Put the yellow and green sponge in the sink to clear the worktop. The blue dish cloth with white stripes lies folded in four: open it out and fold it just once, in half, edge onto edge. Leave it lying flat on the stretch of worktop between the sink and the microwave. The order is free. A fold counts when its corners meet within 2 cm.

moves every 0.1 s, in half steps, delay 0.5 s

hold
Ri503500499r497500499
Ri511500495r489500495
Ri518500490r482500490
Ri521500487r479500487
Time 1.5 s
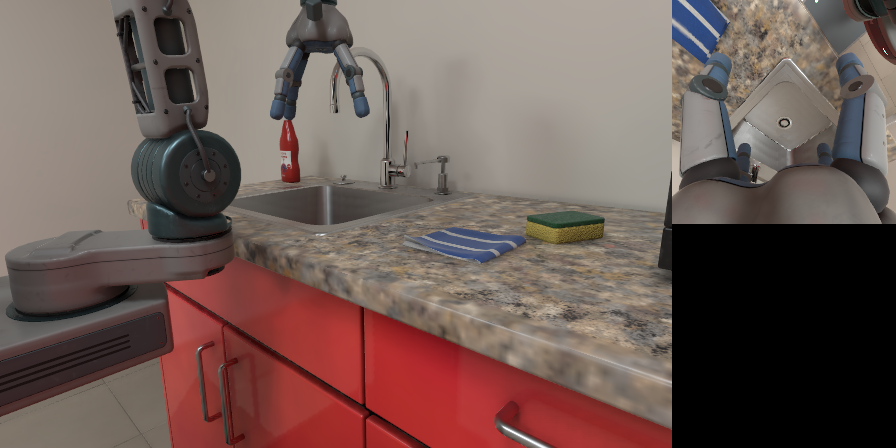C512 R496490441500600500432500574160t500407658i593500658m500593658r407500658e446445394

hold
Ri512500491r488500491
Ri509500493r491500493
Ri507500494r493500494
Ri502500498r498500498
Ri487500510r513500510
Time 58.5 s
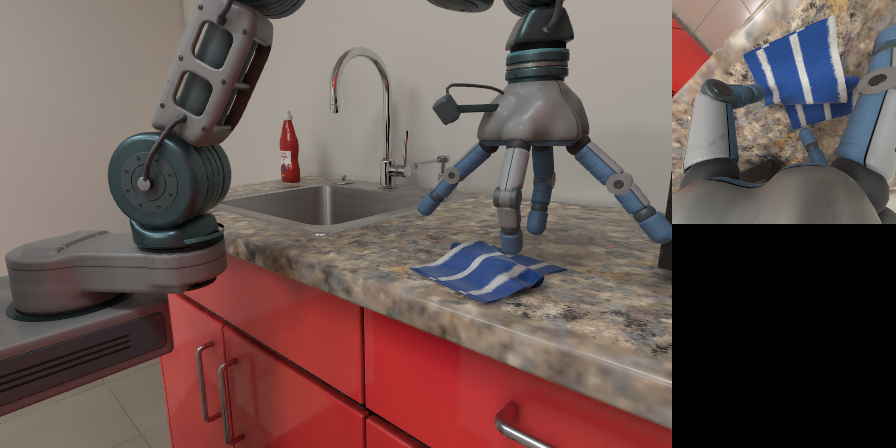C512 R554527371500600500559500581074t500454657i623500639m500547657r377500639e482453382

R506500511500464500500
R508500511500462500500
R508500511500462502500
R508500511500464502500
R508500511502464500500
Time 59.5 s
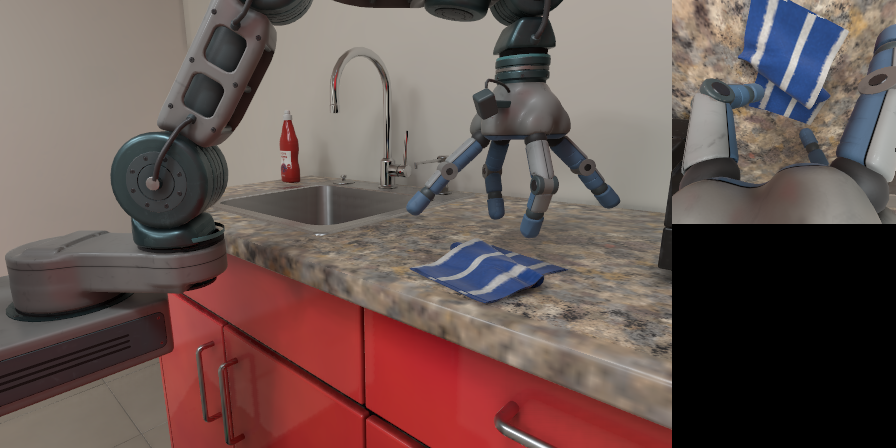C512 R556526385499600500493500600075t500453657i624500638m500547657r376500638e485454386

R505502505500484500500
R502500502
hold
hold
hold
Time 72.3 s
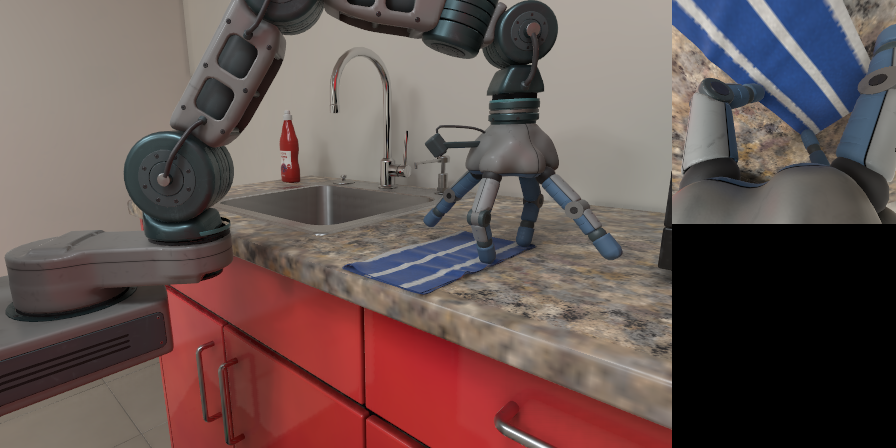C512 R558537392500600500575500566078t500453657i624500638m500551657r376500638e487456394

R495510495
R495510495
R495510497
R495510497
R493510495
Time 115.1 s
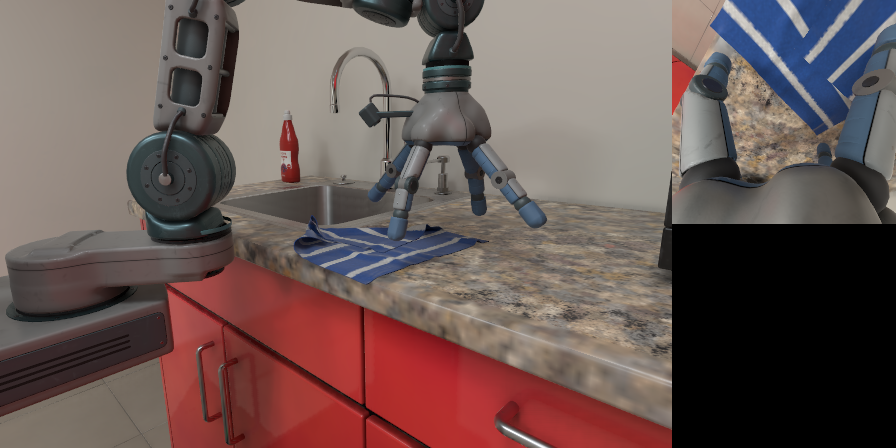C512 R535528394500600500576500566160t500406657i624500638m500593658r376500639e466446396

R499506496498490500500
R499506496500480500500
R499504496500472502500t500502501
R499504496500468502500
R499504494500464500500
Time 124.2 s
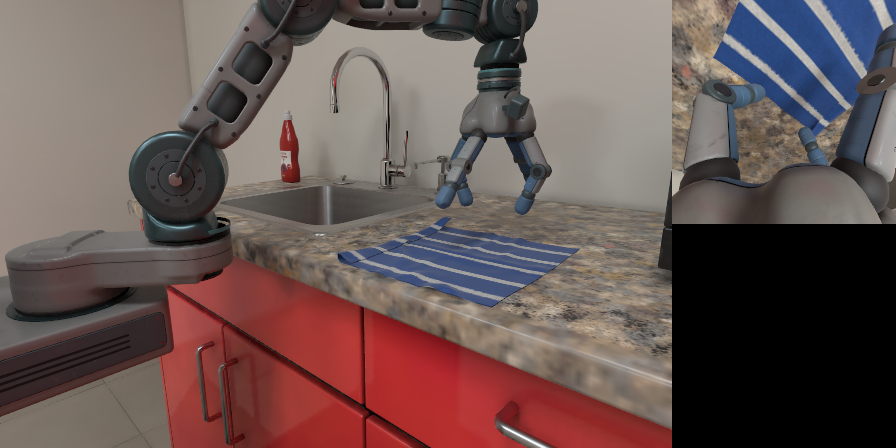C512 R560526415500600500437500578082t500448658i624500638m500550658r376500638e490458402

R490500477500536502500
R490500475500536500500m500501500
R488500478500536500500
R488498478500536500500
R490500477500536500500
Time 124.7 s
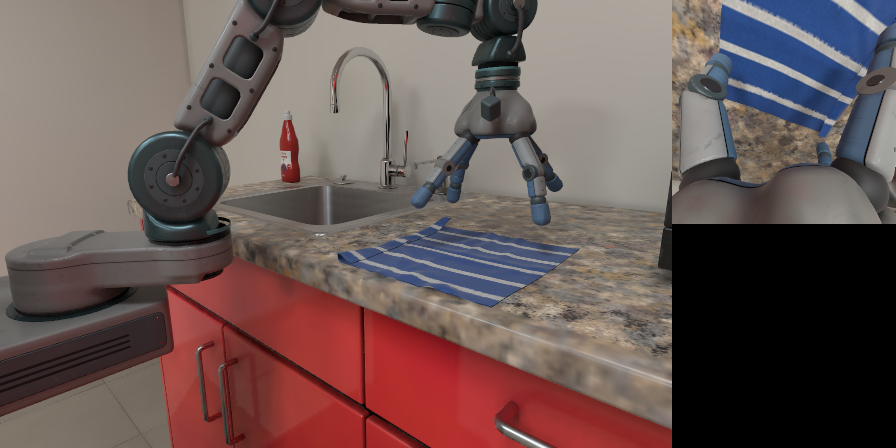C512 R558526409500600500466500594160t500407658i624500638m500592658r376500638e486455399

R490500475500536500500
R490500477500536502500
R490500477498536502500
R492502477498536500500
R493500479500536500500
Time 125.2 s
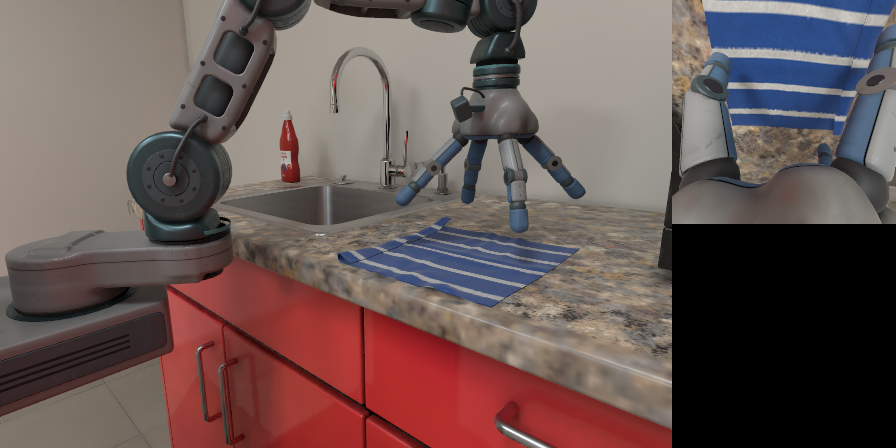C512 R555526403500600500500500600160t500406658i624500638m500594657r376500638e484453397

R494500477500536500500
R496502476500536500500
R501504467500536500500
R505506455500536500500
R519512438500532500500
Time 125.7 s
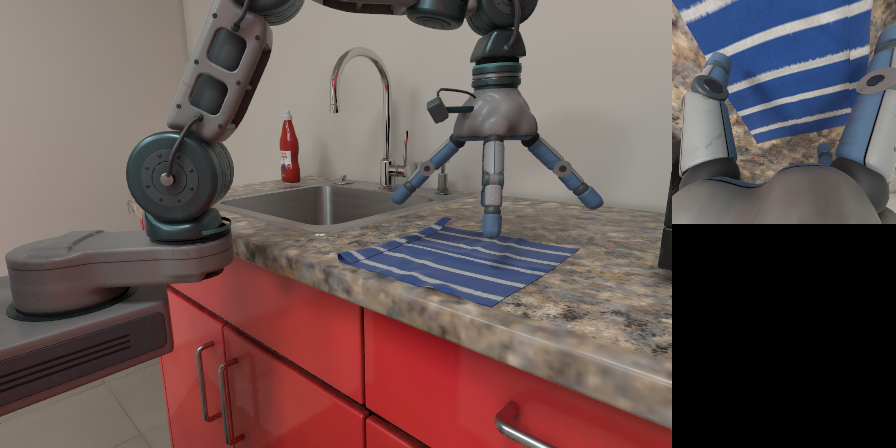C512 R553527396500600500534500594160t500406658i624500638m500594657r376500638e481452396

R530518433500526500500
R530516443500520500500
R520510462500512500500
R509504482
R503502495500502498500
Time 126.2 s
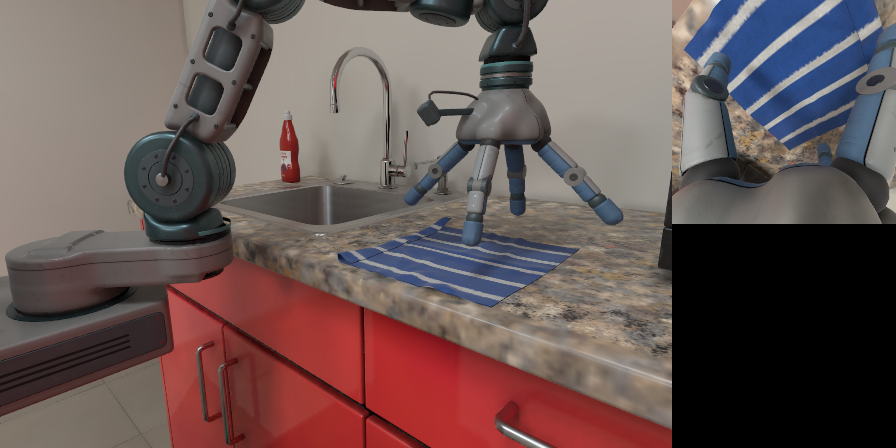C512 R553528387500600500563500578160t500406658i624500638m500594657r376500638e482452393

hold
hold
R500508500
R500520500
R500530500
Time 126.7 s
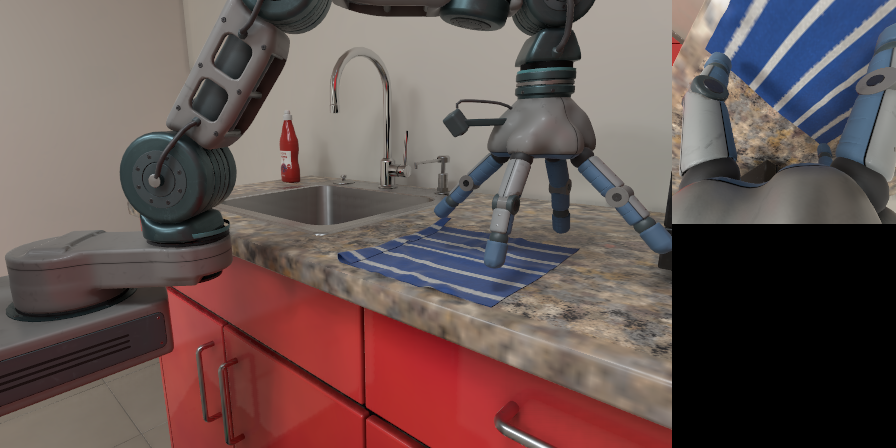C512 R559531376500600500572500569160t500406658i624500638m500594657r376500638e488457387

R500534500
R500528500
R498518500
R494506503500496500500
R488506504500490500500
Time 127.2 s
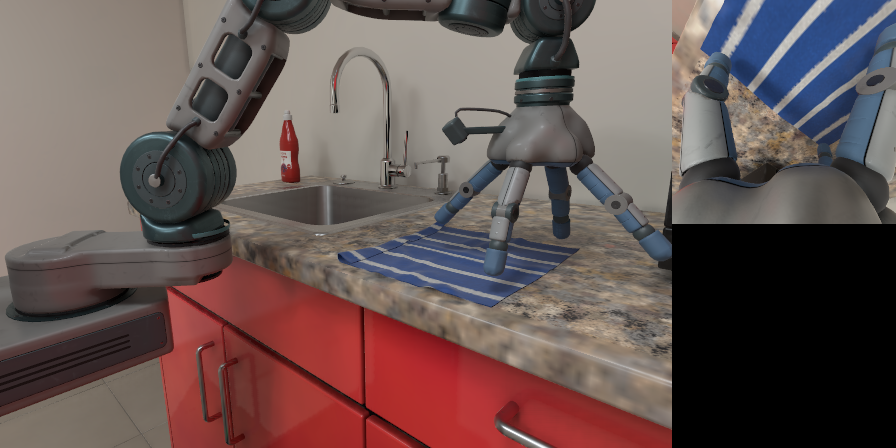C512 R559533376500600500573500569160t500406658i624500638m500594657r376500638e488457387

R481506507500482500500t500501500
R471506509500474500500
R463506510500468500500t500501500
R459504510500464502500m500498501
R457504509502462502500m500497501
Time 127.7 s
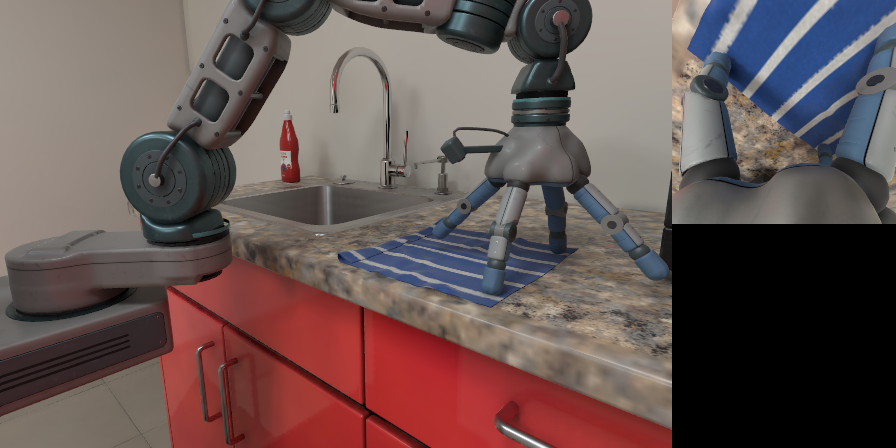C512 R558538377500600500571500570160t500406657i624500638m500594657r376500638e489457387

R457504507502462502500
R456504505500462502500m500497501
R458506504500462502500m500497501
R460504500500462502500
R461504498500462500500t500501501
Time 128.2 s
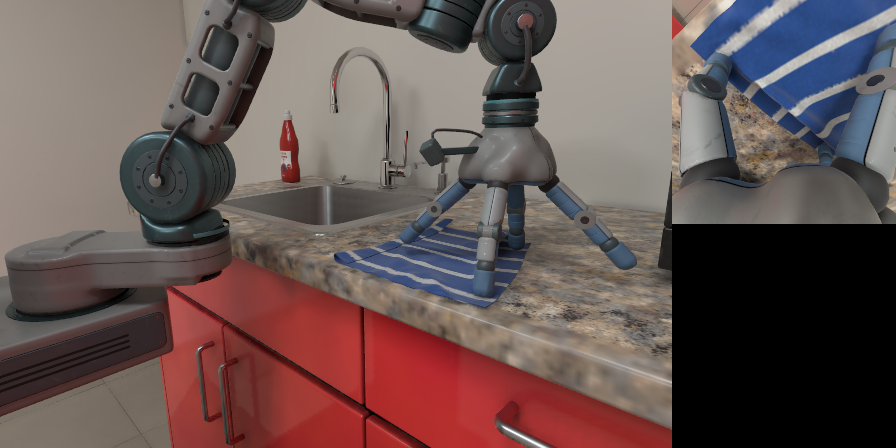C512 R550538379500600499550500587160t500407657i624500638m500595657r376500638e482453389

R463504498500462500500
R463504496500462502500
R465506493500462502500
R465506493500462502500
R464506491500462502500
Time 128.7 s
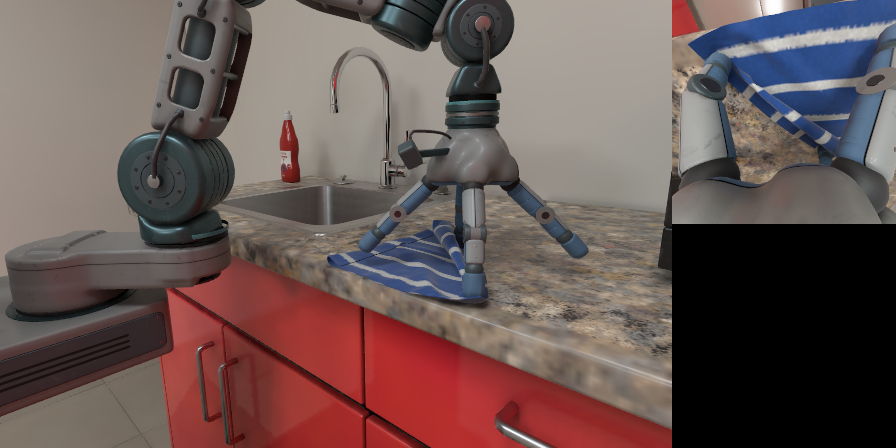C512 R540538379500600500517500599160t500406657i624500638m500594657r376500638e473448388

R464506489500462502500m500497502
R464506489500462502500
R464506489500462502500
R464506487500462502500t500501500
R464506487498462502500
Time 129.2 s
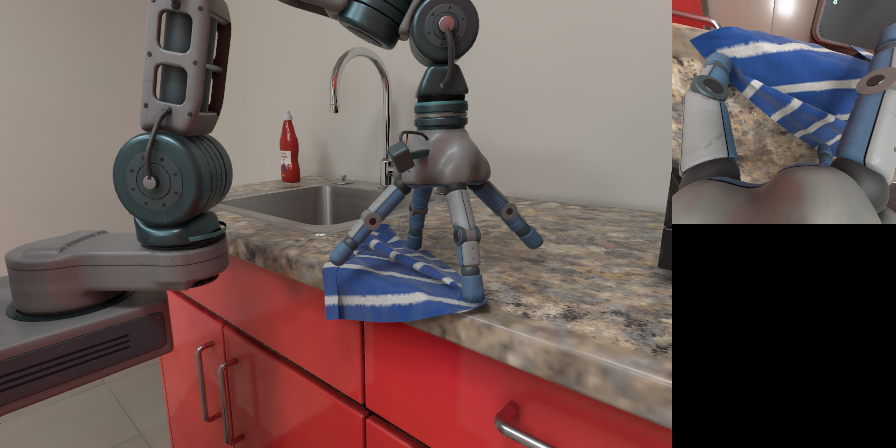C512 R531538378501600500482500598160t500406658i624500638m500594657r376500638e465446387

R466506489498466502500m500496501
R470506492500470502500
R479506493500478500500m500496501
R487504494498486500500
R491504497498492500500t500503501
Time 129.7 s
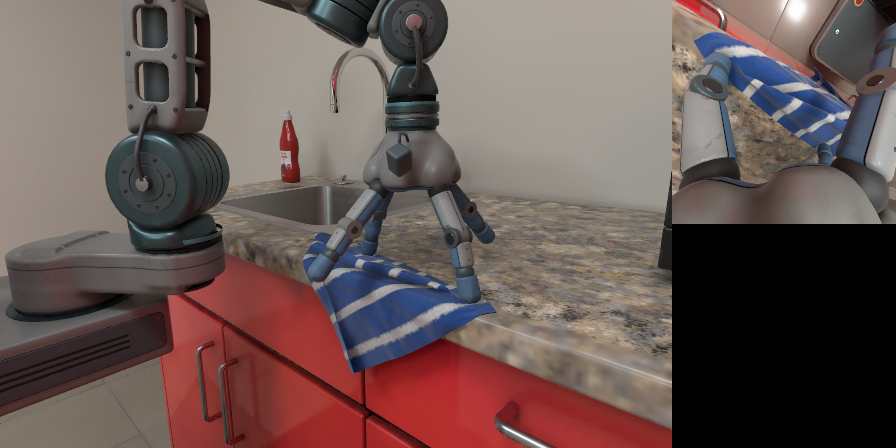C512 R522538375501600500449500586160t500406657i624500638m500594658r376500638e457445384

hold
hold
R500506500t500502501
hold
hold
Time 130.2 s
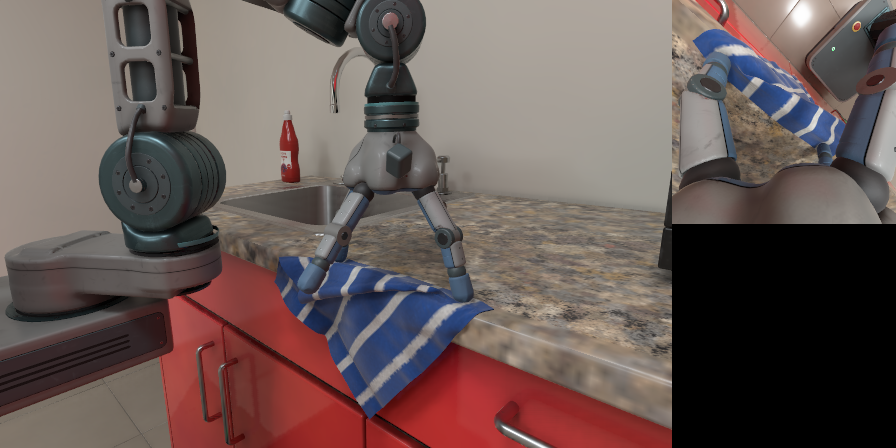C512 R516538373500600500433500574160t500406657i624500638m500593657r376500638e451444383

hold
hold
Rt500501501
hold
Rm500498502
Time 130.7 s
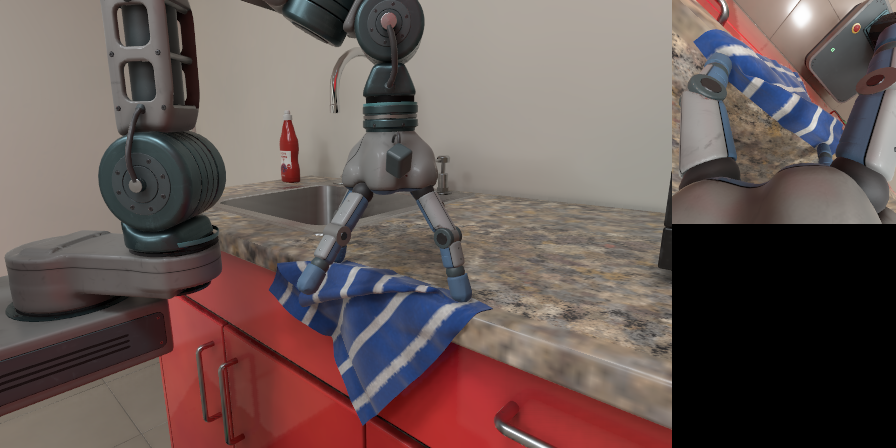C512 R516538373500600500432500574160t500407657i624500638m500593657r376500638e451444383

hold
hold
hold
hold
Rm500497500
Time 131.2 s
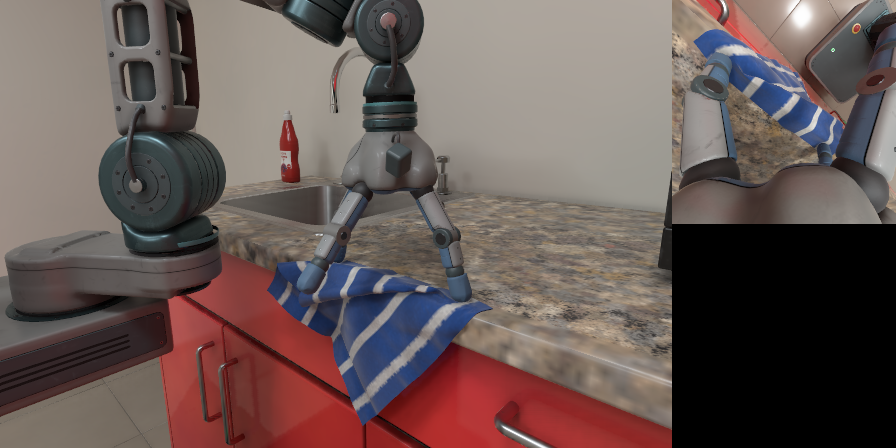C512 R516538373500600500432500574160t500407658i624500638m500593657r376500638e450444383

Rt500501500
hold
R500506500
hold
hold
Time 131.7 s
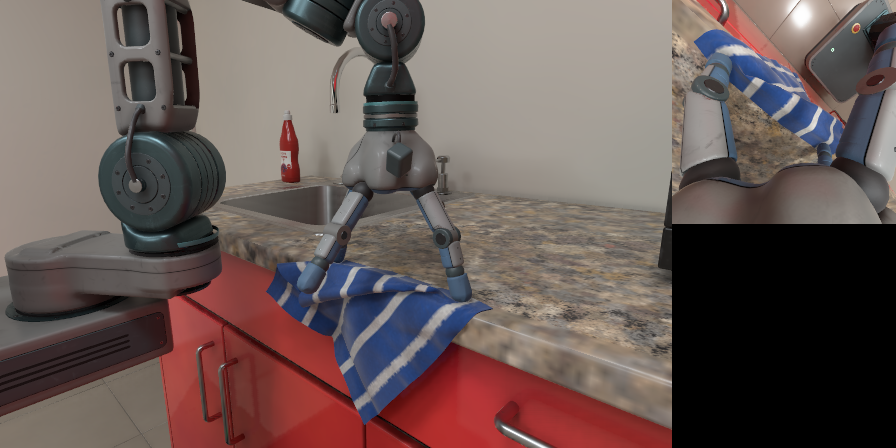C512 R516538373500600500432500574160t500407658i624500638m500594658r376500638e451444383

R507506505
R514506514
R528506526m500497502
R542506538
R554506548
R561506555
R564508559
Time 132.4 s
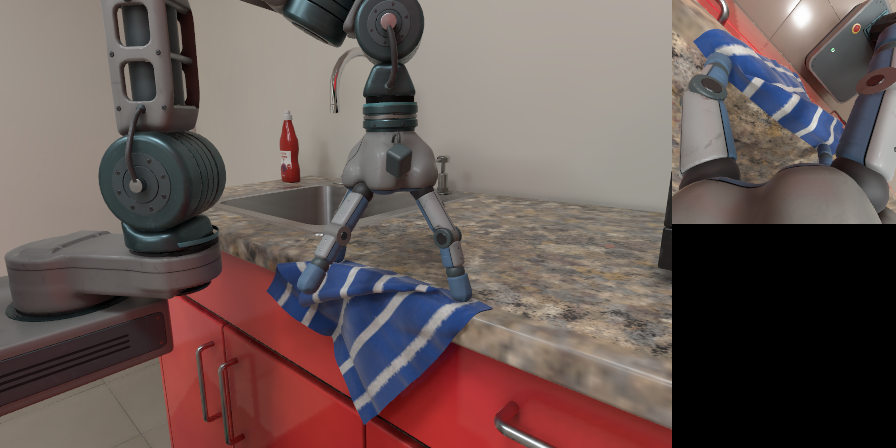C512 R516538373500600500432500574160t500406657i624500638m500594657r376500638e451444383

R566506559m500496502
R566506559
R566508559m500495502
R564508559
R566508561t500502501
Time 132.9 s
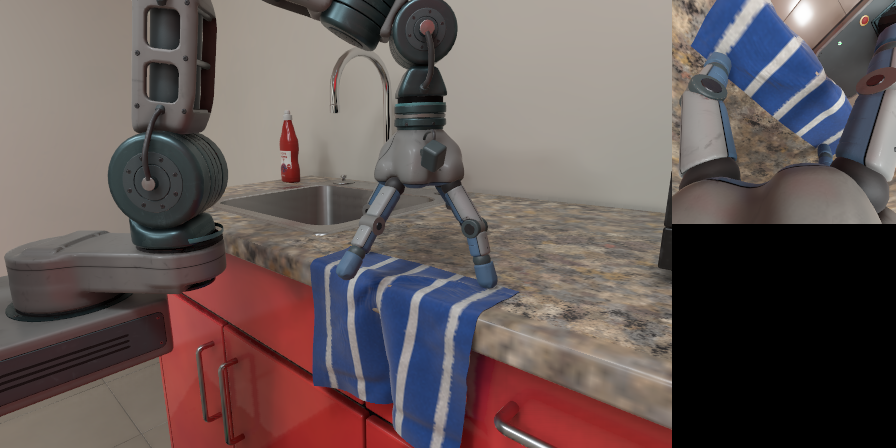C512 R527538383500600500432500574160t500406657i624500638m500594657r376500638e461445386

R566508561m500495501
R564508559
R557508552
R549508543
R535508531m500497501
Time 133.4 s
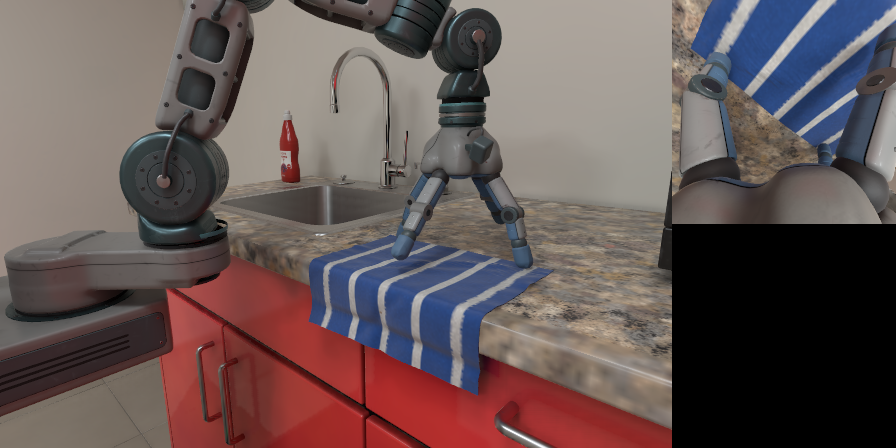C512 R544538399499600500432500574160t500406657i624500638m500594658r376500638e476450393

R523504521
R512494512
R505480505t500502501m500498502
R502466502m500500501
R500460500t500499500m500502500
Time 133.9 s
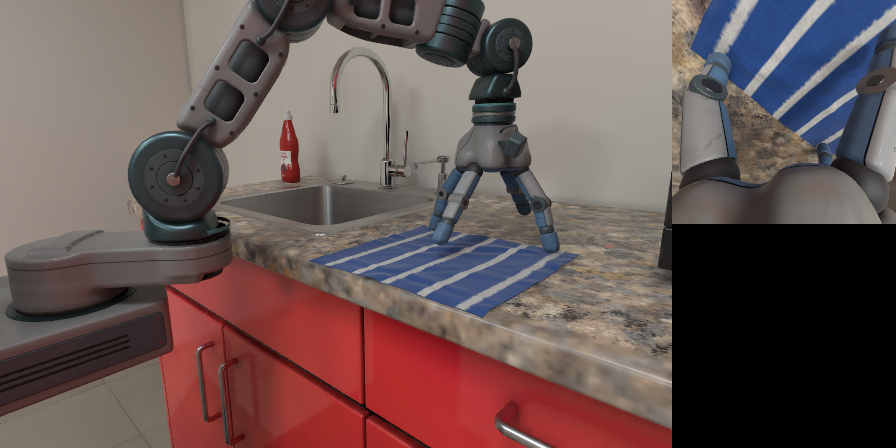C512 R559538413500600500432500574160t500406657i624500638m500592657r376500638e490458401

R500474500t500498499m500503499
Rm500502499
hold
hold
R502502500t500512500m500488500
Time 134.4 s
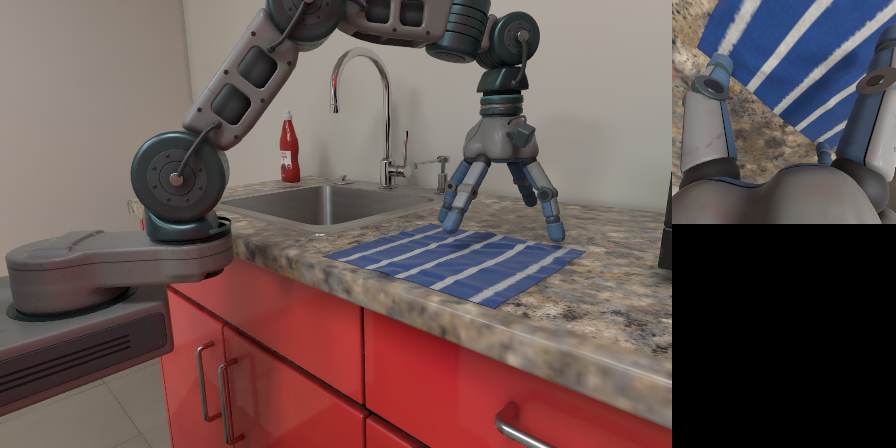C512 R562534415500600500432500574160t500408658i624500638m500591659r376500638e492459403

hold
R502502500t500511499m500490499
Rt500511499m500491499
Rt500512500m500490499
Rt500513500m500489500
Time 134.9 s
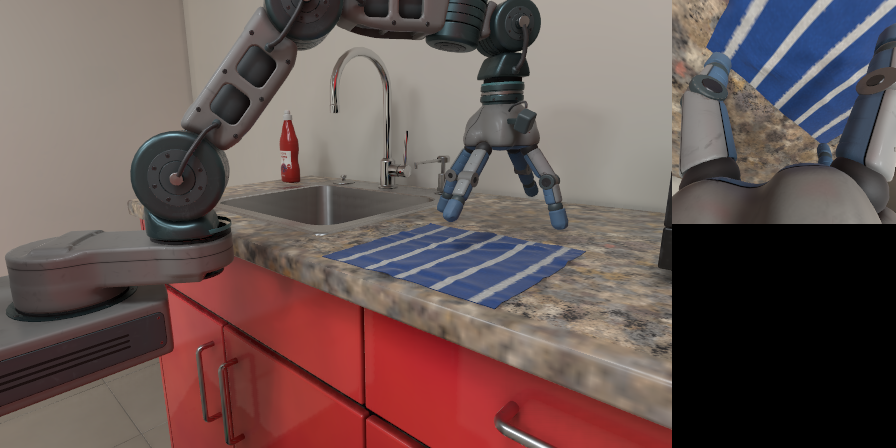C512 R562531415500600500432500574160t500407658i624500638m500593658r376500638e491459403

Rt500513500m500488500
Rt500512500m500488500
Rt500512500m500488500
Rt500512500m500488500
Rt500512500m500488500
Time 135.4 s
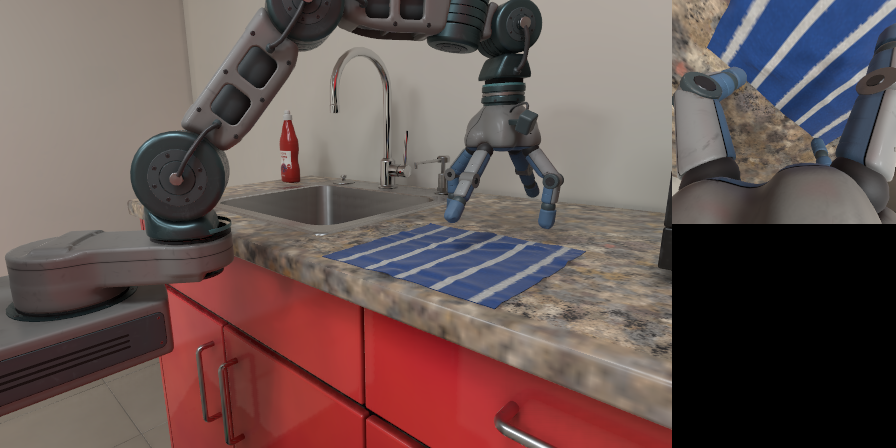C512 R563531415500600500432500574127t500428657i624500638m500574657r376500638e492459403

Rt500512500m500488500
Rt500512500m500488500
Rt500512500m500488500
Rt500512500m500488500
Rt500505500m500488500
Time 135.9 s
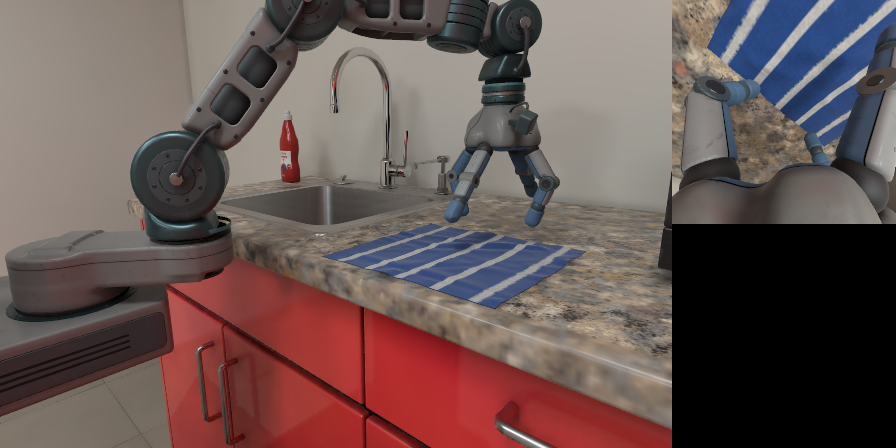C512 R563531415500600500432500574089t500448657i624500638m500557658r376500638e492459403

Rt500501500m500496500
Rt500505499i498500502m500493498r502500502
Rt500502500i499500500m500495500r501500500
Rt500505498i498500502m500491497r502500502
Rt500499501i501500499m500498501r499500499
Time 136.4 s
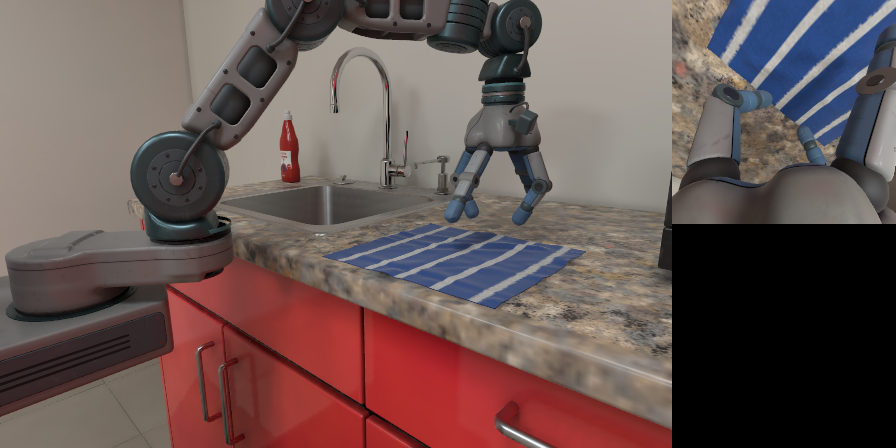C512 R563531415500600500432500574053t500467657i624500638m500539658r376500638e492459403

Rt500504499i499500501m500494498r501500501
Rt500498501i501500499m500502501r499500499
R500510500
R500524500
R500532500m500502501
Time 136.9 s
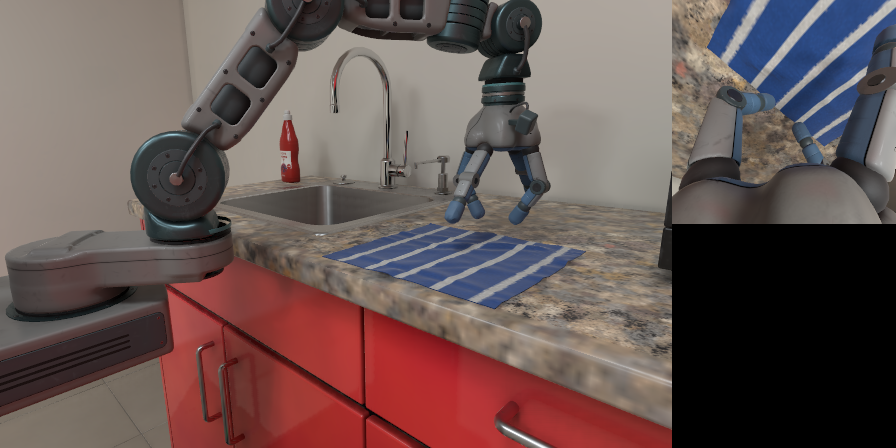C512 R563531415500600500432500574038t500471656i623500639m500529656r377500639e492459403

R500530500
R500518500
R498508500
hold
hold
Rt500501500m500500501
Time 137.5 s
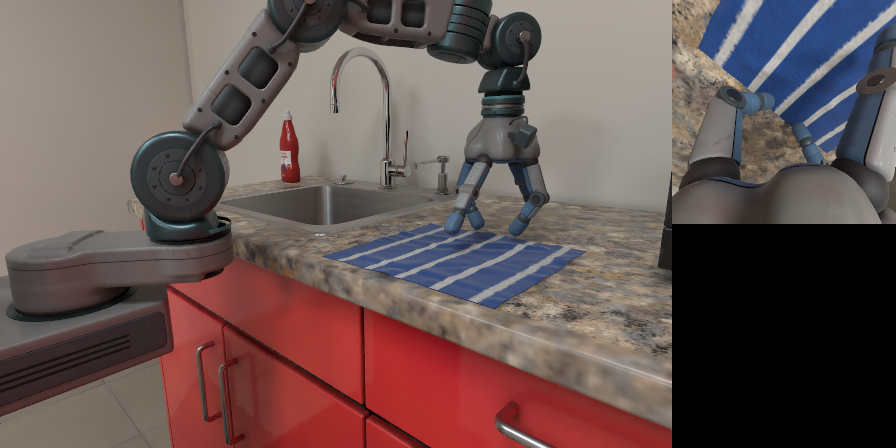C512 R563536415500600500432500574041t500470657i624500638m500530657r376500638e492460403

Rt500505500m500496500
hold
Rt500505500m500496500
Rt500504500m500496500
Rt500504500
Rt500504501m500496501
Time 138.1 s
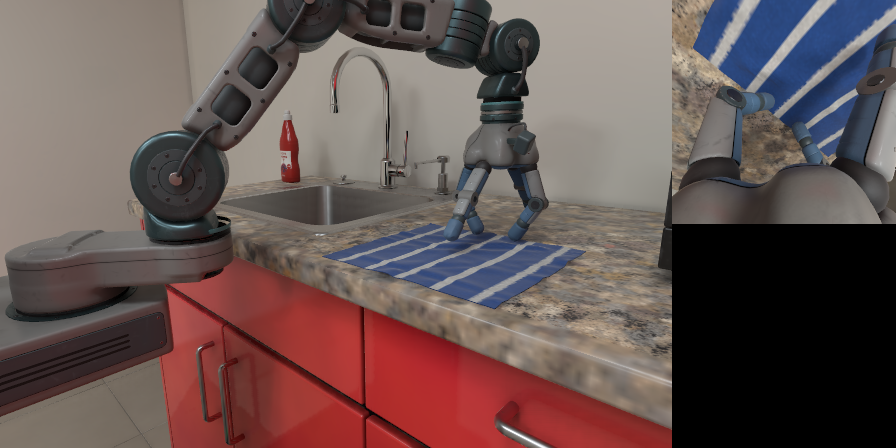C512 R562537415500600500432500574040t500470657i624500638m500529657r376500638e492460403

Rt500504501
Rt500504500m500496500
Rt500505500m500495500
Rt500505500
Rt500504500m500496500
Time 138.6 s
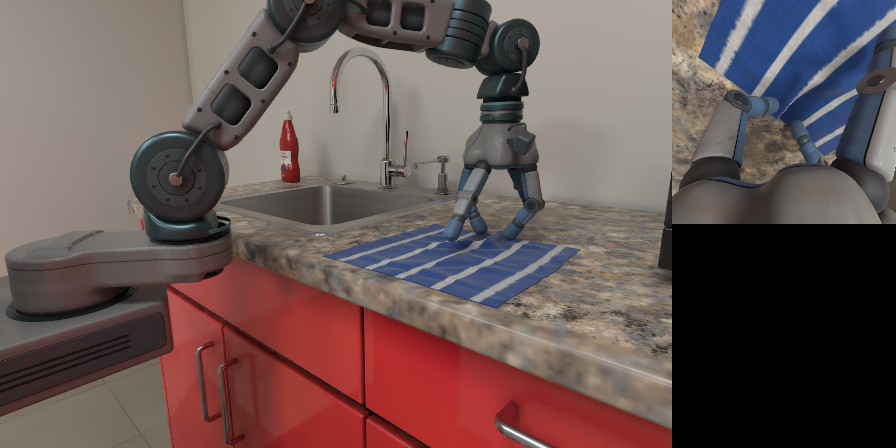C512 R562538415500600500432500574026t500478657i624500638m500523657r376500638e492460403

Rt500504500m500496500
Rt500504500m500496500
Rt500504501m500496501
Rt500504501m500497501
Rt500504501m500496501
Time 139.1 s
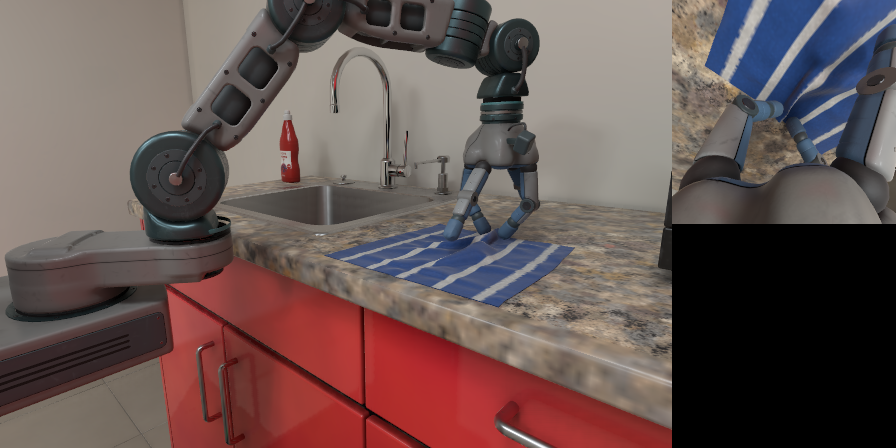C512 R562537415500600500432500574012t500486657i624500638m500517657r376500638e492460403

Rt500505500m500495500
Rt500502499m500498499
Rt500509495i498500502m500488494r502500502
Rt500515491i493500506m500479488r507500506
Rt500519489m500474484
